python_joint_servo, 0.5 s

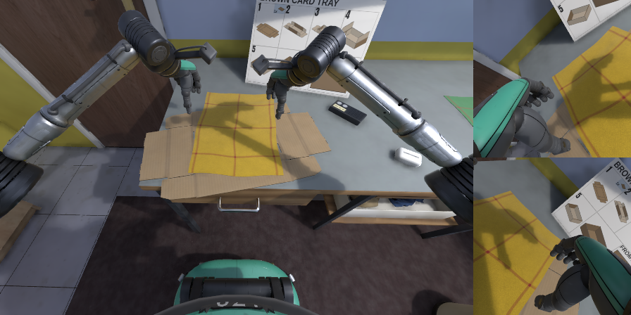R joints 66 37 -51 104 41 -82 42, 593 -114 878, 0 2 -100, 99 15 1, 74, tips 15 4 125, 21 92 125, 4 93 125, -12 92 122, -27 92 108. L joints 69 38 -51 103 42 -85 43, 598 129 896, 0 0 -100, -99 10 0, 77, tips 15 -1 125, 21 -93 126, 4 -95 125, -12 -92 122, -27 -91 108. Torso joints 183. Base. Head 0 44. Camera 167 0 1218, 56 0 -83, 0 -100 0
right.servo_j([1.159, 0.650, -0.893, 1.811, 0.713, -1.424, 0.732])
right.gripper.move(0.074)
right.move_thumb(0.015, 0.004, 0.125)
right.move_index(0.021, 0.092, 0.125)
right.move_middle(0.004, 0.093, 0.125)
right.move_ring(-0.012, 0.092, 0.122)
right.move_little(-0.027, 0.092, 0.108)
left.servo_j([1.207, 0.660, -0.890, 1.798, 0.729, -1.478, 0.742])
left.gripper.move(0.077)
left.move_thumb(0.015, -0.001, 0.125)
left.move_index(0.021, -0.093, 0.126)
left.move_middle(0.004, -0.095, 0.125)
left.move_ring(-0.012, -0.092, 0.122)
left.move_little(-0.027, -0.091, 0.108)
torso.move(0.183)
base.move(0.000, 0.000, 0.000)
head.move(0.001, 0.767)

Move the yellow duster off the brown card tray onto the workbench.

right.servo_j([1.118, 0.642, -0.914, 1.798, 0.670, -1.379, 0.744])
right.gripper.move(0.052)
right.move_thumb(0.015, 0.022, 0.124)
right.move_index(0.021, 0.078, 0.125)
right.move_middle(0.004, 0.084, 0.125)
right.move_ring(-0.012, 0.086, 0.122)
right.move_little(-0.027, 0.088, 0.109)
left.servo_j([1.148, 0.633, -0.929, 1.752, 0.673, -1.377, 0.721])
left.gripper.move(0.063)
left.move_thumb(0.015, -0.009, 0.124)
left.move_index(0.021, -0.085, 0.125)
left.move_middle(0.004, -0.085, 0.125)
left.move_ring(-0.012, -0.085, 0.122)
left.move_little(-0.028, -0.088, 0.109)
